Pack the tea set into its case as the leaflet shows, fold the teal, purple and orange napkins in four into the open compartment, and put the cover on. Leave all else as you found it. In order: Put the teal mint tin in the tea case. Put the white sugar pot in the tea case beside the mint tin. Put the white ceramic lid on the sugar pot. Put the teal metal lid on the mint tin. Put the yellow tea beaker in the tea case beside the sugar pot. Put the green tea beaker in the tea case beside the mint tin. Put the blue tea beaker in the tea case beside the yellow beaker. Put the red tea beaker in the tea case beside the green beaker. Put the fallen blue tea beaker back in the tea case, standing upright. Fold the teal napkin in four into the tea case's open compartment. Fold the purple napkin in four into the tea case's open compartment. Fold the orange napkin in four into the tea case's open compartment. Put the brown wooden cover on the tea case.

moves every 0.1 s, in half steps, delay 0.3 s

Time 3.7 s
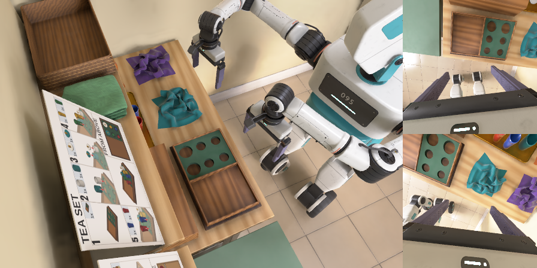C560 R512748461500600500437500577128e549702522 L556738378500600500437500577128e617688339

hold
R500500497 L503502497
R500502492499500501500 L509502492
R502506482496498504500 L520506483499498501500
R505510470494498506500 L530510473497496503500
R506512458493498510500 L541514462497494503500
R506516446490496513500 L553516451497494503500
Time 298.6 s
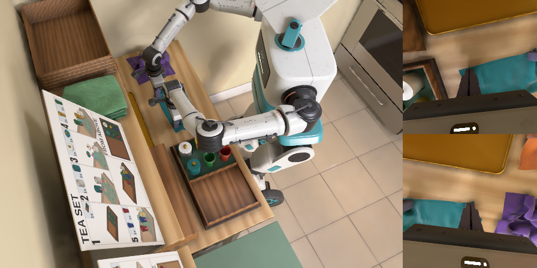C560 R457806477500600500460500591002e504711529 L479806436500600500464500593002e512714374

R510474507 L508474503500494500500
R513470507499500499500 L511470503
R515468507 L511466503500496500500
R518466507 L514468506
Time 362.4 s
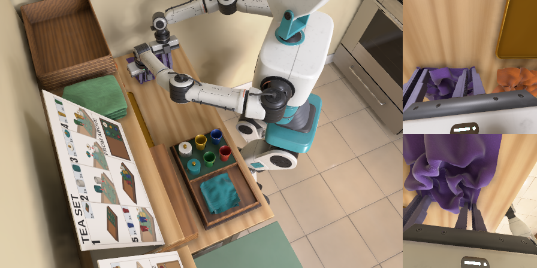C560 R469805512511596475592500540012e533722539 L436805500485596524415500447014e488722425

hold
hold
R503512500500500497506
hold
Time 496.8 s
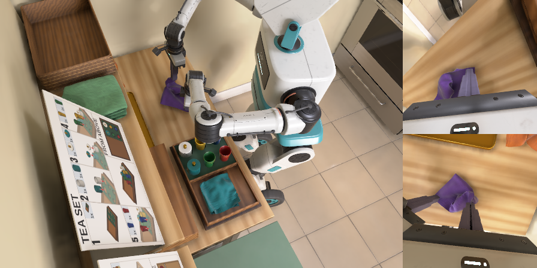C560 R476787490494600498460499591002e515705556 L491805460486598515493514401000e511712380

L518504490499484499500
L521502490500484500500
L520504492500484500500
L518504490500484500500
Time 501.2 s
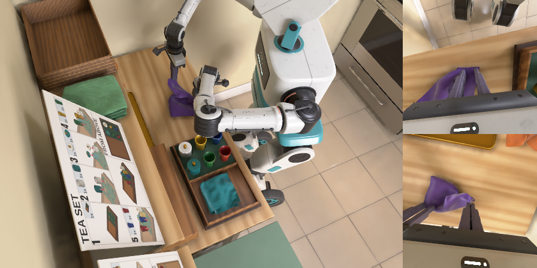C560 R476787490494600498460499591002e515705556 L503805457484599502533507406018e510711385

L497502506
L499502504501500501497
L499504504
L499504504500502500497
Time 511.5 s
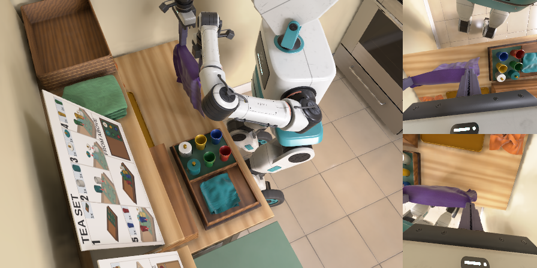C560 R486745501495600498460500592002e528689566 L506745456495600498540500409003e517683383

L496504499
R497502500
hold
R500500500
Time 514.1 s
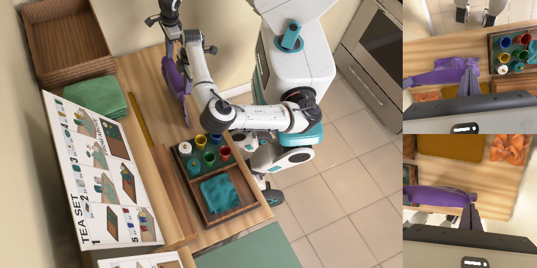C560 R472755492494600497461500592002e519692556 L491755446493600497540500408003e516689376

R478524486499502504500 L476524484499502504500
R478524486499502504500 L476524484499502504500
R476524484 L476524484499502504500
R478526486499502504500 L475526483499500504500
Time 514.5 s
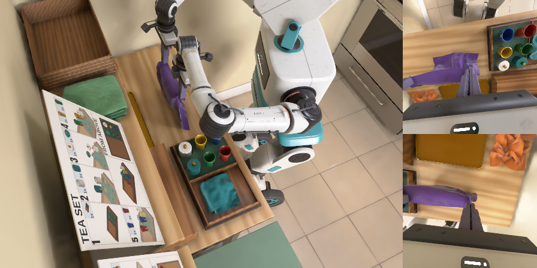C560 R467759488490599496462500592002e516694553 L486759443490599496539500408003e516692374

R476526484 L473526484499500504500
R478524486499500504500 L475524486499502504500
R478524486497500506500 L475524483497502503500
R478524486497502506500 L475526483497500503500
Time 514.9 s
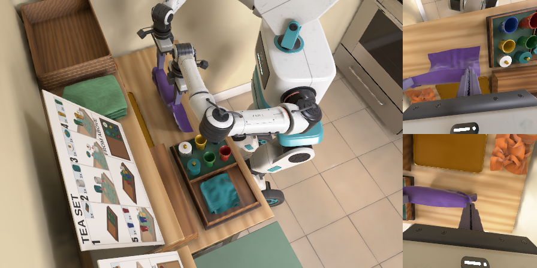C560 R462765485488599495463500593002e513696550 L481765439487599495538500407003e515695372

R476524484e492504483 L476524484499500504500
R478524486499502504500 L478524486499502504500e500504497
R482518487 L480520486499502504500
R486516491 L483514491
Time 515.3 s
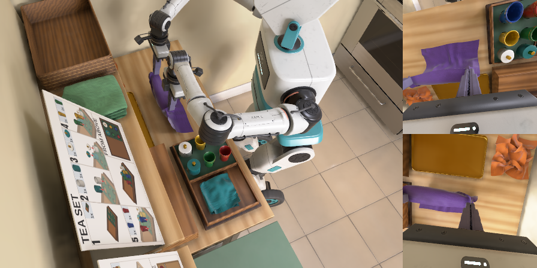C560 R457770482485599494464500593002e511699547 L475770436485599494537500407003e515698371

R490512493499500501500 L490512493
R493508496 L493508496
hold
hold
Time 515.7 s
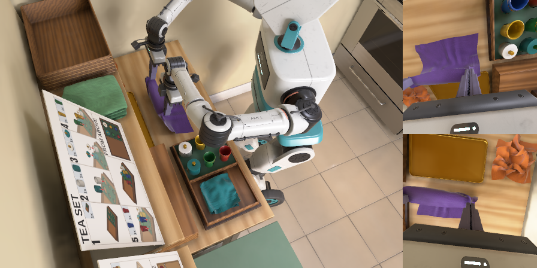C560 R453774479483598493464500593002e509700543 L471775433483598493536500407003e515699370

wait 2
R500502500 L503502500
R501506499 L503506500500498500500
R504512499500498497500 L506512500500498497500
R507516501501498496500 L510518502501498496500
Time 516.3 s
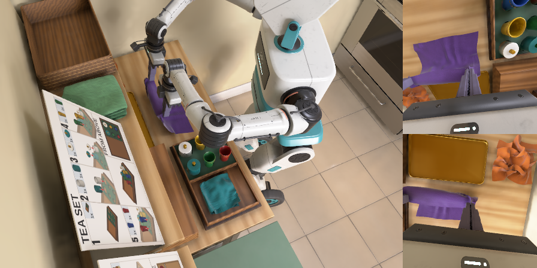C560 R452775479483598493464501593002e509701543 L470776432483598493536500407003e515700370

R511522503503498494500 L516522502503498494500
R516526502504498493500 L520524503503498494500
R520528503504498493500 L523526503501498493500
R524526504503498494500 L524526504501498493500
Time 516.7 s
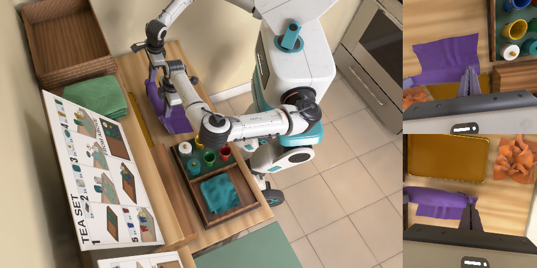C560 R453778479484598493463501593002e509702543 L471778433484599493537500407003e514701370

R525526506501500496500 L527526507503500494500
R525526506501500496500 L527526507503500494500
R524526504503500494500 L524526504501500496500
R523526506503500494500 L523526503501500496500
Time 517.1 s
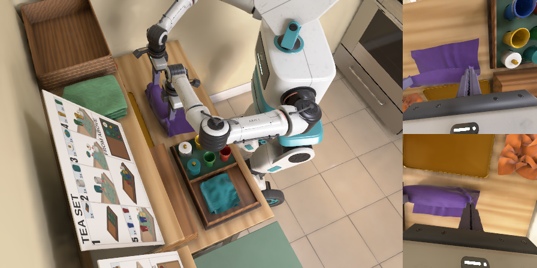C560 R457783479489599495462500592002e508704542 L476784433489599495539500408003e514704369

R521526504501500496500 L521526504501500496500
R518526504500500497500 L518526504501500496500
R516528504501500496500 L518528504501500496500
R514526503 L516528502
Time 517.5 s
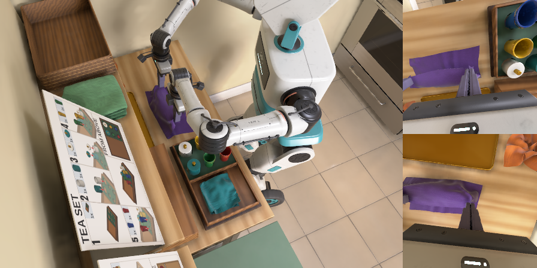C560 R462789480493600497462500593002e508707544 L481789435492600496539500408003e514707369

R511526503e500502500 L513524502501500499500
R510524504501500499500e500502500 L510522502503500497500
R507518501 L507520501
R504516501500500497500 L504516501
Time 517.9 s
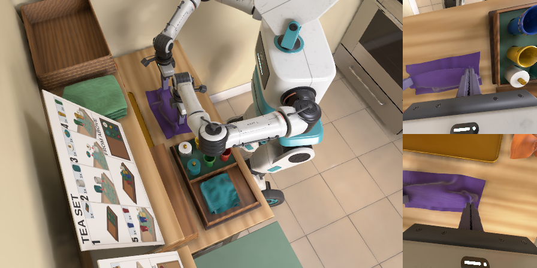C560 R466795481495600498462500593002e508710544 L485795435495600497539500408003e514710369

R503510500 L503510500
R503506500 L503506500
hold
hold
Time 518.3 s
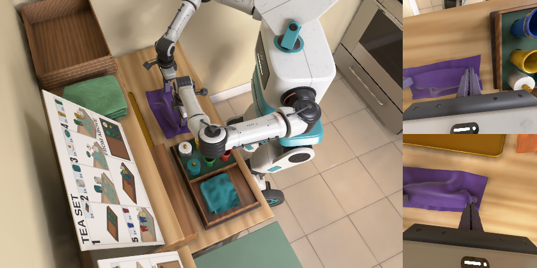C560 R468799482496600498462500592002e508711544 L487800436496600499539500408003e514713368

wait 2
R497496500 L497496500
R494490497499500501500 L494492497499500501500
R490480496499500504500 L490482496499500504500
R486472494499500504500 L486472494499500504500
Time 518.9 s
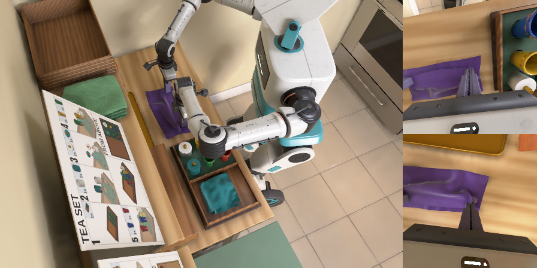C560 R468800482497600498462501592002e508711544 L487800436496600499539500408003e514713368

R480468494500500506500 L480466494497500506500
R477466494499500507500 L477466494497500506500
R475466491497500508500 L476466493497500506500
R470466490496500507500 L470466490496500507500
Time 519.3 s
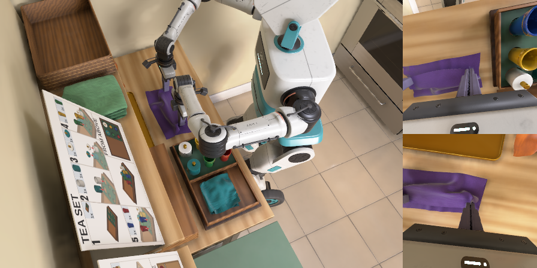C560 R466796481495600497462501592002e508710544 L485797435494600498539500408003e514711368

R470466490497500506500 L468468490496500507500
R469468491497500508500 L469468491496500507500
R468472490497500508500 L469470491497500508500
R466476488497500508500e497486489 L468474490497500508500
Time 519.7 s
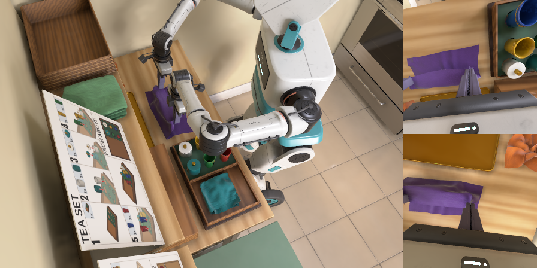C560 R460789479489599495462501592002e508707544 L480789433489599495539500408003e514707368

R465480490497500508500 L466482488497500508500
R465486490499500507500 L465486490497500506500
R469490491497500506500 L468490490497500506500
R475492491 L473492493
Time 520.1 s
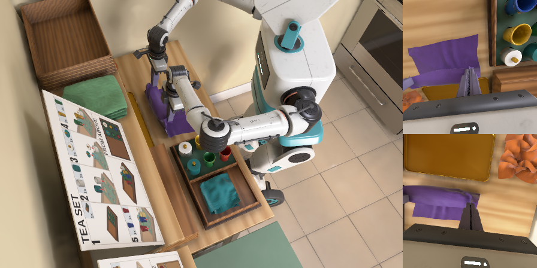C560 R454783477485599493462501592002e508705542 L473783432484599493538500408003e514703369

R489496497 L489496497
R504500501501500499500 L504500501501500499500
R520506506503500494500 L520504506503500494500
R530508510504500490500 L530508510503500492500
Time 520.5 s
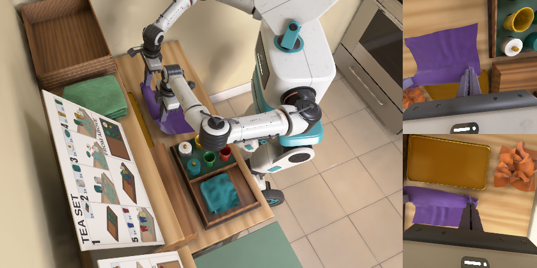C560 R447780475480598491462501592002e507704539 L466780429480598491539500408003e514703370

R534514512504500490500 L534514512503500492500
R537518512503500492500 L537518512503500492500e501502496
R537520512503500492500 L535520510503500492500
R534520512503502492500 L532522510503500492500
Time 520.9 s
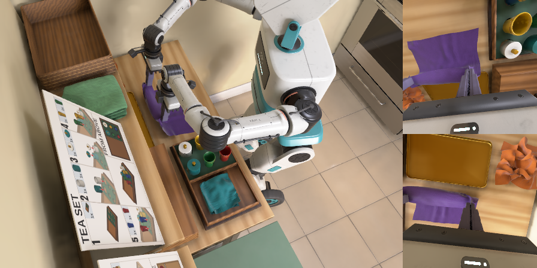C560 R450781476484598493462500592002e507704539 L469781430483598493538500408003e514703369

R530524510503500494500e501500504 L532524510503500492500
R528526509503500494500 L528526509503500494500
R525526509503500494500 L525526506503500494500
R523528509503500494500 L523528506503500494500
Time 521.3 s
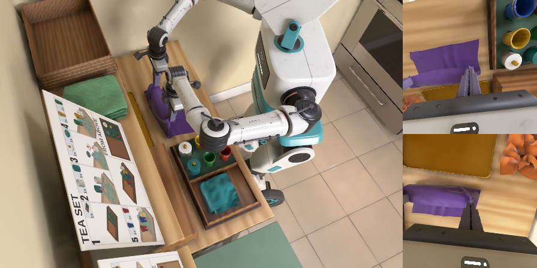C560 R458785478489599495462500593002e508706542 L477785433489599495538500408003e514705369

R518528507501500496500 L521528507501500496500
R518526507501500496500 L520526506501500496500
R517526506 L516526504
R513526504500500497500 L513526502501500499500
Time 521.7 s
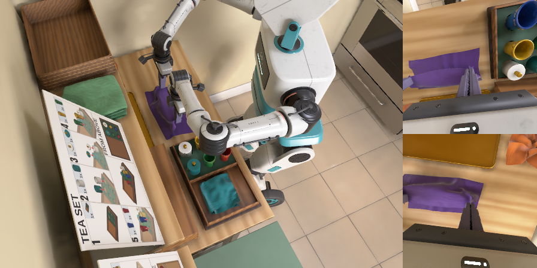C560 R463791480493600497462500592002e508707543 L482791434494600497538500408003e514708368

R511524503 L511524503501500499500
R508522503501500499500 L508520503500500497500
R506514503 L506514503
R503508500 L504510501
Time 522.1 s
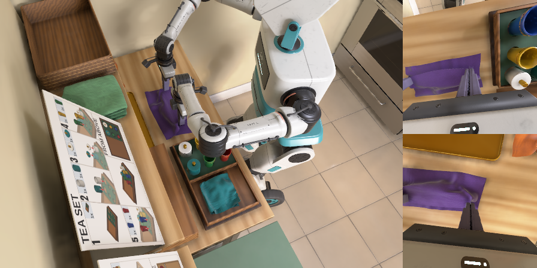C560 R467797481496600498462500592002e508710544 L486797435495600498538500408003e514711368

hold
R500502500
hold
hold
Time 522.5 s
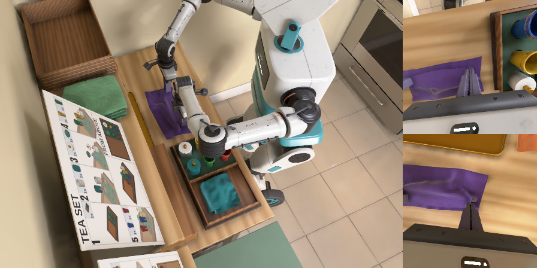C560 R468800482496600498462500592002e508711544 L487800436497600498538500408003e514713369

R500502500 L499502499
R499504499 L499504499
R497506497499500501500 L497508500500500503500
R497508497 L494508500499500504500
R497508497499500504500 L496508501
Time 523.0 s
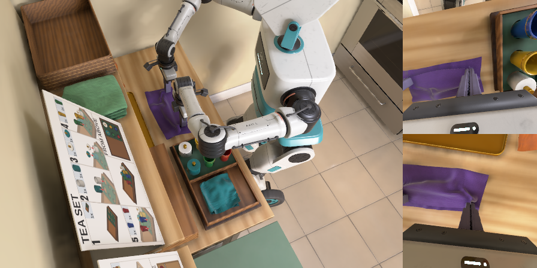C560 R468800482496600498462500592002e508712544 L487801436497600498538500408003e514713369

R499508496 L497508503499500501500
R500508497 L497508503
R501508496499500501500 L497508503500500503500
R501508496 L499508501
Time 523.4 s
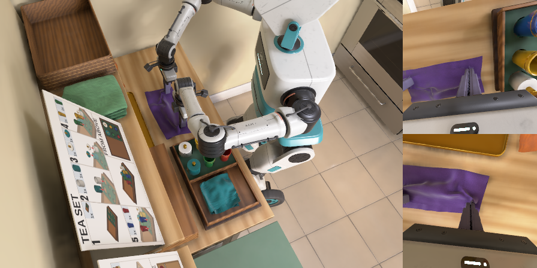C560 R468802481494600498462500592002e508712544 L486803436495600497538500408003e513714369

R500508497 L500506503
R500506497 L500506503
R500504497 L499504501
L499502501
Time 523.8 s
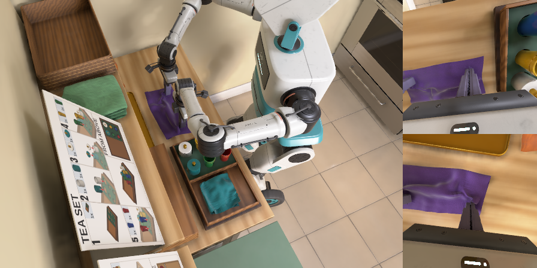C560 R468804480494600497462500592002e508713544 L486804437493600497538500408003e513715370

hold
hold
hold
R500502500
L500502500
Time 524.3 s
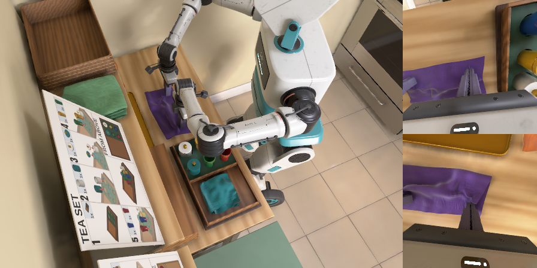C560 R468805480494600497462500592002e508714544 L486805437493600497538500408003e513715371

R500504500
R500504500 L500502500
R500506500 L500502500
hold
R501504501 L500502500
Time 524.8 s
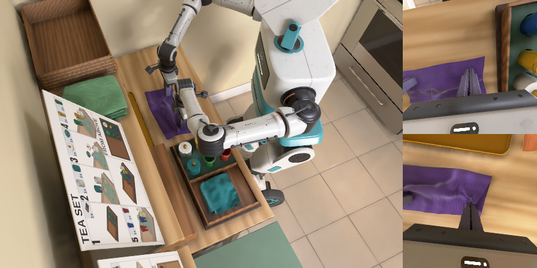C560 R468805480494600497462500592002e508714544 L486805437493600497538500408003e513716371

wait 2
R501504501501500499510 L500502500500500500506
R500504503501500499506 L500502497
R499504504500500500508 L501502496500500500508
R499504507 L503502494
R497504508501502499512 L503502494500500500504
R497504508 L501502493
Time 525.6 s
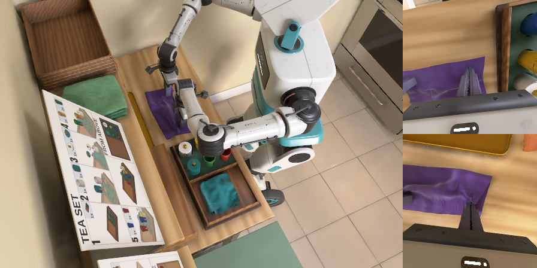C560 R468805480493600497462500592002e508714544 L486805437493600497538500408007e513716371

R499504507501500499516 L501502493500500500504
R500502506 L501502493
R499502507500500500504 L501502493499500499504
R497502506 L503502494
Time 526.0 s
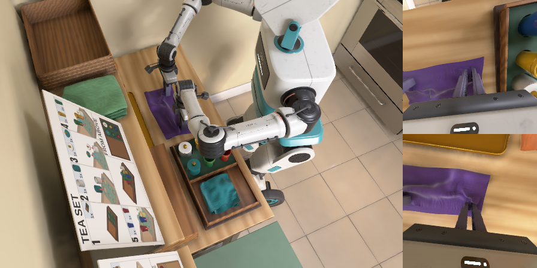C560 R467805481493600497462500593014e508714544 L486805436493600498538500408014e513716369

R497504506500500500504 L503504494500500500504
R496504507 L501504493
R497506508500500500504 L501504493500500500504
R497506508 L501504493
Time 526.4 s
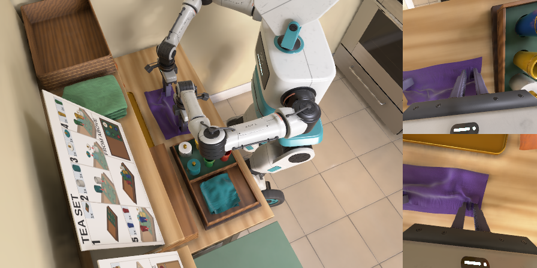C560 R467805482494600497462500593022e509714545 L487805435494600497538500408022e514716368

R497506508 L501504493
hold
L501504496
hold
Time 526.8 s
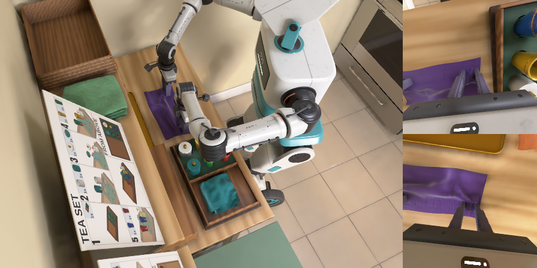C560 R466805483493600497462500592029e509715546 L487805433493600498538500408029e514715367

L500506497
hold
hold
R500504503 L499504499
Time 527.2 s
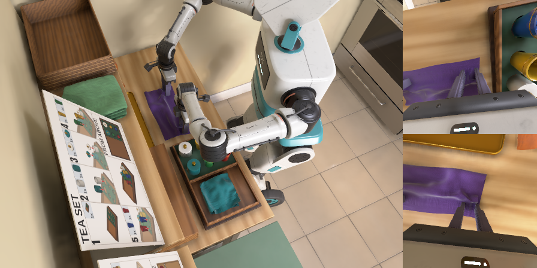C560 R466805484494600497462500592030e509715546 L488805433493600498538501408029e514715366

R500500503 L499500499
R500494503 L499494499
R500486500500500500504 L499486499499500501505
R501478496499500501500 L494478503500500500500
R507476493499500504508 L487474504501500499508
R513476487499500507500 L476476504500500497500
R519478482497500508500 L467478504500500497503
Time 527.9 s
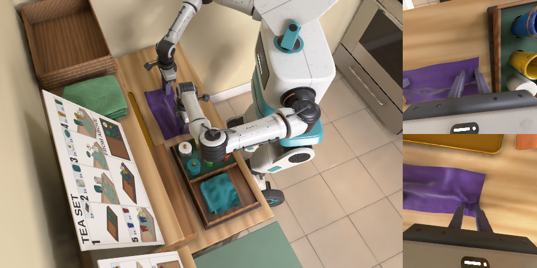C560 R466804484494600497462500593030e509714546 L487804433493600497538500408030e514715366

R524480479496500510500 L459480507501500496500
R529482475496500510500 L452482508503498494500
R527486471496498510500 L452486511503498494500
R524490471496498510503e499490496 L455490514501500496500
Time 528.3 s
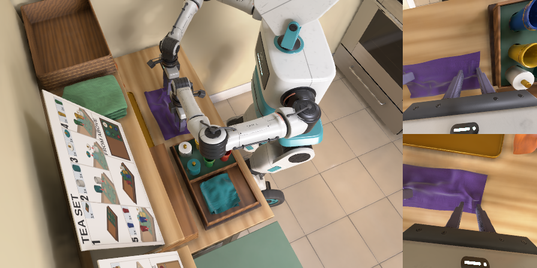C560 R469799482489599496462500592038e510711548 L483799433495600498538500408041e514713368

R524494471496500510500e497490494 L459494521
R523498469497500508500 L462498527500500500500
R520502466496500507500 L464502532500500500500
R517504463497500506500 L466506534
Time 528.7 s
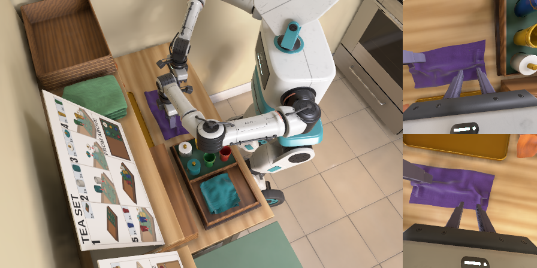C560 R474796476481598492461500592038e511709549 L473796436500600499539499408041e512713374

R516504465497500506500 L469506536
R517506466 L470506535
R513504473499500504500 L474504531
R510502479499500504500 L481504524
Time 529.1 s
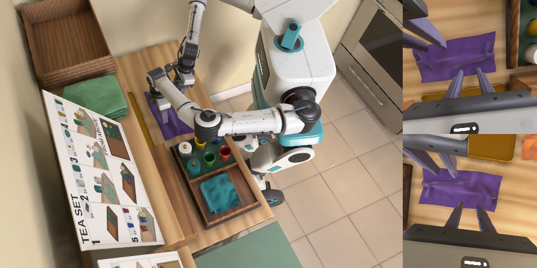C560 R479796469475596490462500592041e509709546 L465796442501600499539499408041e510715385

R507502485 L487504515
R504502490499500501500 L490502510
R501502496
hold
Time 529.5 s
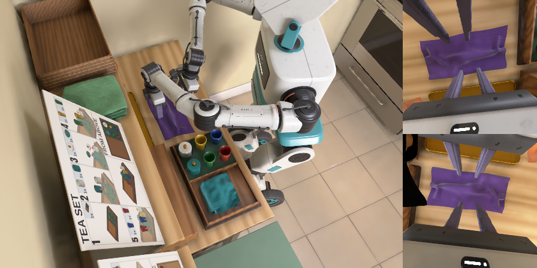C560 R482796462472595489462499592041e507710541 L459797449500600499539499408041e510717395

L500500500
hold
R501500501500500500504 L500502500500500500504
R503502500499498501500 L499504499
